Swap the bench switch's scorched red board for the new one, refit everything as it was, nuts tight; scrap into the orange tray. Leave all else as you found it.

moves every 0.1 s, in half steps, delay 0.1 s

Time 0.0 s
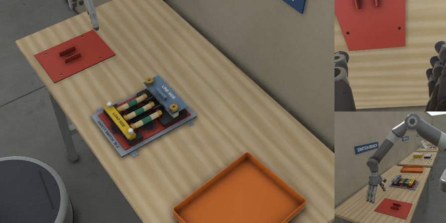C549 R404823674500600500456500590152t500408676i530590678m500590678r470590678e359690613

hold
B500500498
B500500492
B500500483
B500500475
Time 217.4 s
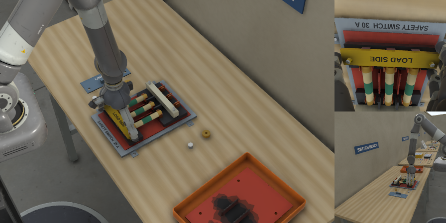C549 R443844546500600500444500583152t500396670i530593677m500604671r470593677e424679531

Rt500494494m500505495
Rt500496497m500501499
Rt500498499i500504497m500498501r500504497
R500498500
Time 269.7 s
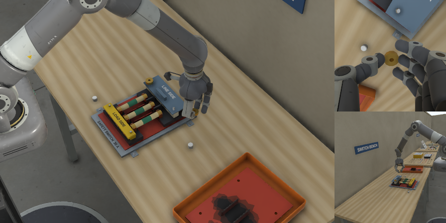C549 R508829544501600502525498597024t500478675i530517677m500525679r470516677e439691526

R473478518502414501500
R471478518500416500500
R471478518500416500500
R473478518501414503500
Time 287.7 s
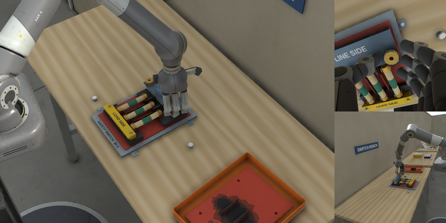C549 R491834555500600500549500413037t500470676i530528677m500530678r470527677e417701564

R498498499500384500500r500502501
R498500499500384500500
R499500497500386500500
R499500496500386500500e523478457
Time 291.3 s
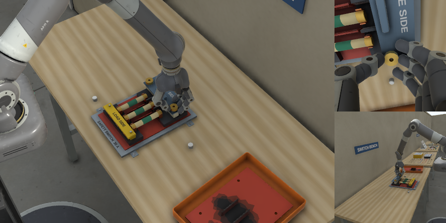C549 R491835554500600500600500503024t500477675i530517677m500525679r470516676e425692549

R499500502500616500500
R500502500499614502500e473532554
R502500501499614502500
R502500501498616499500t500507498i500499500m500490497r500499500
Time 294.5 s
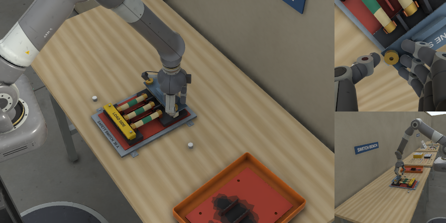C549 R492834554501600500493500600037t500469676i530528678m500529678r470529678e434688532

R502500501499386502500
R502502501500388500500
R502504501502388501500
R501504503502386501500i500499500m500499500r500499500e519508462
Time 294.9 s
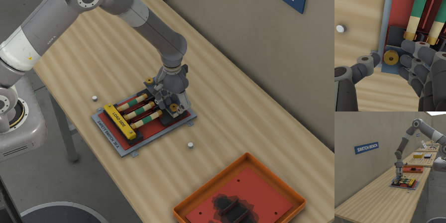C549 R492835554500600500413500549037t500469676i530528678m500529678r470529678e439688523

R502504501500386500500t500509500i500495500m500495500r500495500
R499502502500386500500t500510500
R499500502500416500500t500505500i500495500m500495500r500495500
R500500500500464500500t500505500i500495500m500499500r500495500
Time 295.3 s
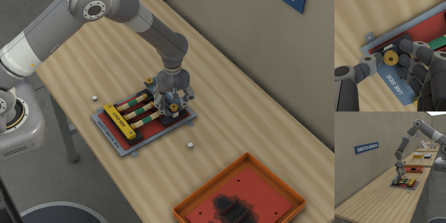C549 R492835554500600500402500483027t500476676i530524678m500526678r470524678e442690516

Rt500499500i500495500r500495500
Rt500502499i500500499m500498499r500499499
Rt500506498i500500499m500495499r500499499
R501500498500532500500t500511496i500498499m500493498r500497498
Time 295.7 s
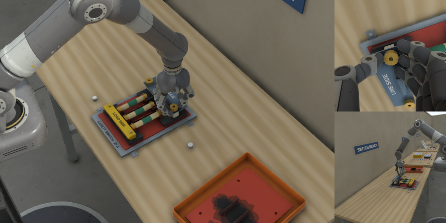C549 R492835554500600500401500483025t500477676i530521677m500525678r470521677e442690515

R501500498500580500500t500514495i500495498m500491497r500495498
R498500499500608500500i500495499
R496500499500616500500m500490497r500497499e481492544
R496500499500616500500m500489497r500498500
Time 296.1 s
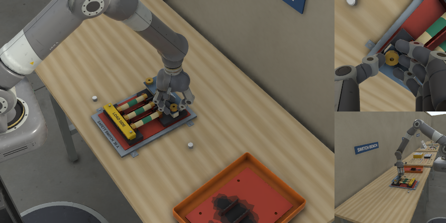C549 R492835554500600500414500551024t500479675i530516676m500526678r470516676e439689522

R496500501500616500500t500512496i500499500
R496500501500616500500
R496500501500616500500i500499500m500488497r500499500
R497500503500616500500e474504550
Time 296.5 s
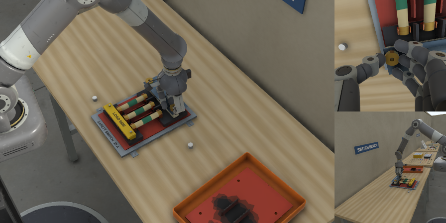C549 R492835553500600500486500599023t500479675i530516676m500526678r470515676e435688531

R497500503500616500500i500499500
R497500503500616500500
R499500504500616500500
R499500504500616500500
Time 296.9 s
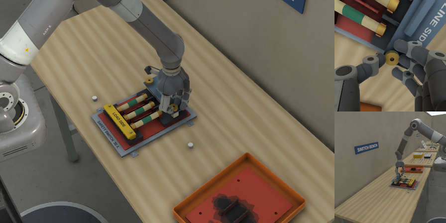C549 R491835554500600500576500565023t500479675i530515676m500526679r470514676e430690541

R501500504500616500500
R501502504500616500500e473522554
R501502503500616500500
R503500503500616500500
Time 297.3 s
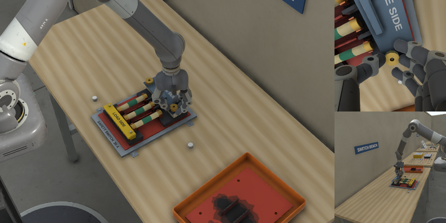C549 R491835555500600500598500481023t500479675i530515676m500526679r470514676e424694552

R504500501500616500500
R504500501500616500500
R504502501498616499500e472538552
R503502499498616499500
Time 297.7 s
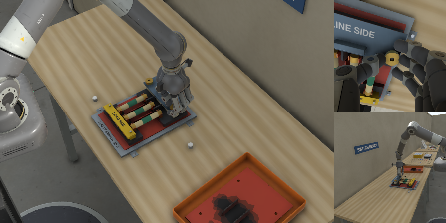C549 R491835555500600500556500417023t500480675i530515676m500526679r470514676e418700563

R503502499500616500500t500512496m500486496r500499500
R503502497500614500500
R501502496500612500500e475548542
R501502496500612500500
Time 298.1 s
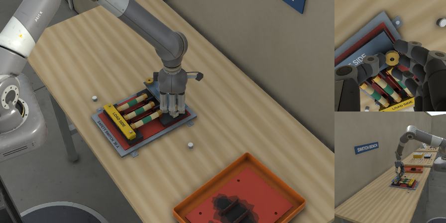C549 R492835555500600500462500408023t500480675i530515676m500526679r470514676e413710572

R501502496500612500500
R499502496500590500500t500506498m500492498
R499500497500544500500t500501500m500499500
Rt500499500i500501500m500501500r500502500
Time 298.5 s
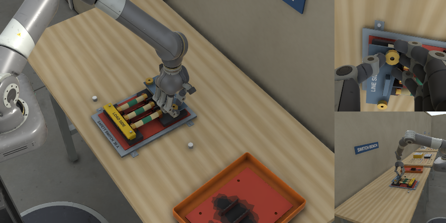C549 R492835555501600501421501439025t500479675i530515676m500527679r470514676e409717577

R499498496t500497500i500503500m500502500r500503500
R499498496499500502500t500496499i500505500m500503499r500505500
Rt500492500i500510501m500506500r500510501
Rt500489500i500511502m500505500r500512502
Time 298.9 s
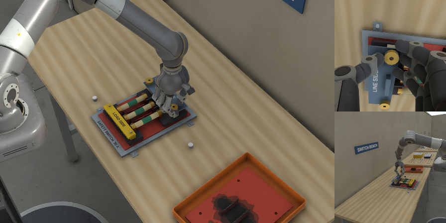C549 R492835555500600500421500439035t500473675i530521676m500532679r470521676e409717577

Rt500492501i500510502m500501500r500511502
Rt500496500m500498499
R500494500i500504500
R500482500i500502500r500502500
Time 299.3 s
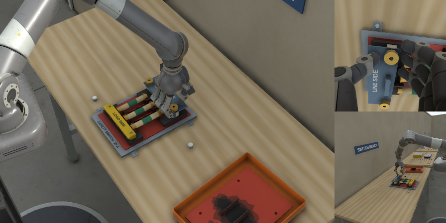C549 R492834555500600500421500439040t500468676i530529678m500531678r470529678e409716577

R498474499
R498472499
R500478500
hold
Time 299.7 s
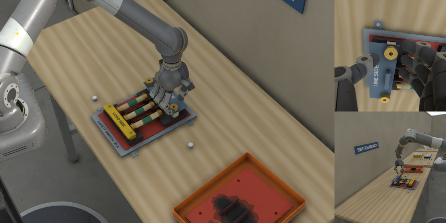C549 R492829555500600500421500439040t500468676i530530678m500531678r470530678e408713576

R500498500
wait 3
Rt500499500i500501500r500501500
Rt500492503i500512503m500507502r500512503
Rt500474506i500536504m500525505r500536504
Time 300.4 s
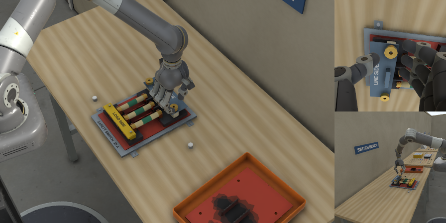C549 R492829555500600500421500439042t500466676i530532678m500532678r470532678e408713576

Rt500456504i500573492m500545503r500572492
Rt500451499i500579479m500550498r500579479
Ri500557476m500537495r500557476
Rr500524486
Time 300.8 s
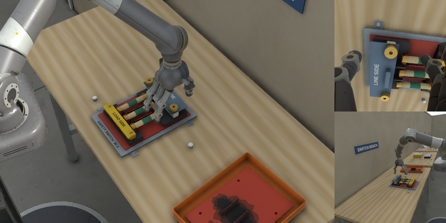C549 R492829555500600500421500439147t500416679i530618663m500587679r470617663e408713576

Rt500487496i500508493r500511491
Rt500493497i500503497
R500498500t500495498i500503497
R500488500
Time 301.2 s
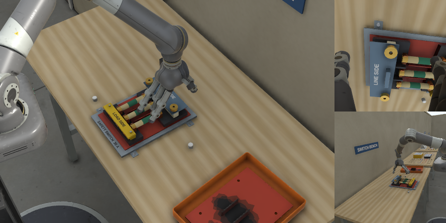C549 R492828555500600500421500439152t500408676i530616664m500590678r470624657e408713576

R501476498
R504464493498496499500
R508460484498492499500t500503500i500509492m500497500
R515480469499488502500t500512500m500488500
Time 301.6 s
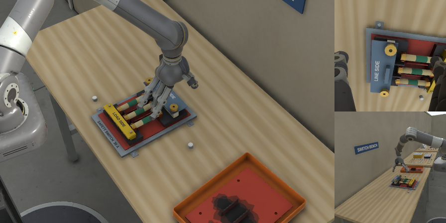C549 R493821553500600500423500436152t500408676i530616664m500590678r470624657e407708574

R520512454499482504500t500512500
R526544441499476504500t500511499m500490499e553522482
R531562434497472501500t500508499m500490499e560532480
R530570430497472501500t500507500m500489500
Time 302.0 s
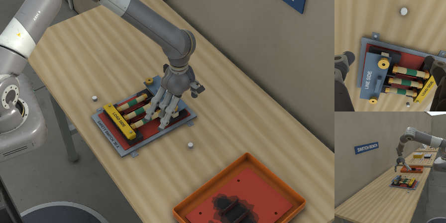C549 R498829541498600498435497424130t500422676i530620661m500575678r470625657e418712570

R530570430497472501500t500506500m500488500
R528564436497474501500t500507500m500488500
R524554449498478499500t500507500m500488500
R517538463498484499500t500508500m500488500
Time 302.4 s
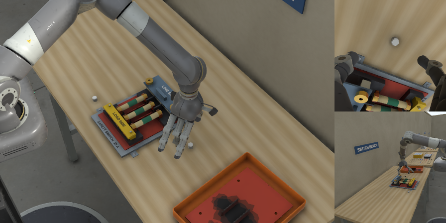C549 R505844527497600496452495412108t500429676i530620661m500560678r470625657e431719563

R510522476498490499500t500508500m500488500
R504512489t500509500m500488498
Rt500509499m500488492
R499498502501500498500t500509500m500488487
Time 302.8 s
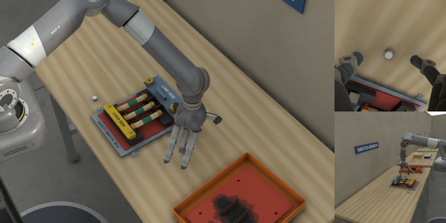C549 R506847524497600495456494410080t500439676i530620661m500543673r470625657e434722561

Rt500510500m500488485
Rt500510500m500489489
Rt500510498m500490494
Rt500511490m500491498
